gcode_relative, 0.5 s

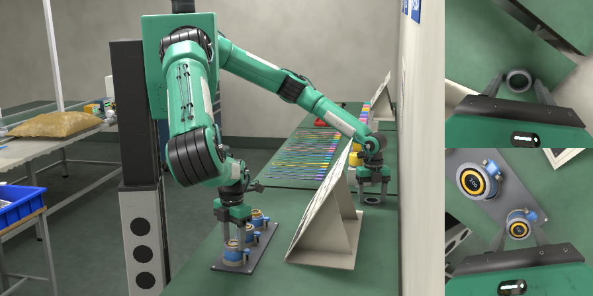R 177 -271 66, 0 1 -100, 66 -75 -1, 55. L 679 137 17, 0 0 -100, 100 6 0, 71. Base. Camera 195 -1530 684, -3 96 -26, 100 2 -5

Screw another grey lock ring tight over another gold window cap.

T1 G91 G1 X0.2 Y0.3 Z-0.4 A-0.8 B0.3 C-61.1 S44.8
